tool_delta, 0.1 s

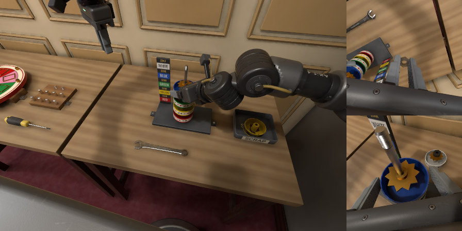R 43 388 450, -39 58 72, 88 0 48, 93. L -207 251 483, 0 100 0, -62 0 78, 16. Base. Head 15 50. Camera 568, 0 77 64, 100 0 0

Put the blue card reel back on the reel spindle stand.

R499500497500500500503 L500500500500500500484 B500500500
